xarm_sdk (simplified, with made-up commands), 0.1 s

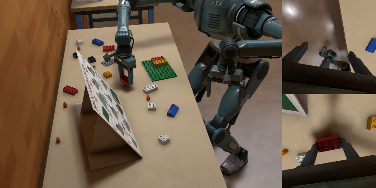R 529 -84 42, 1 0 -100, 4 -100 0, 62. L 371 379 128, 0 1 -100, 51 -86 -1, 110. Base. Camera 1271 1176 977, -45 -69 -58, -82 57 -4
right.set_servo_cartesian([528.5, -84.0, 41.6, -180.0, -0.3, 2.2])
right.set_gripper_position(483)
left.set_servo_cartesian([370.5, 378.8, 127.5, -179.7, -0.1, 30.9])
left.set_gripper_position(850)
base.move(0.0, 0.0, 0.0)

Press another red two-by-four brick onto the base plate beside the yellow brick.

right.set_servo_cartesian([517.5, -84.8, 65.5, -179.7, 0.1, 5.6])
right.set_gripper_position(421)
base.move(-0.2, 0.0, 0.0)
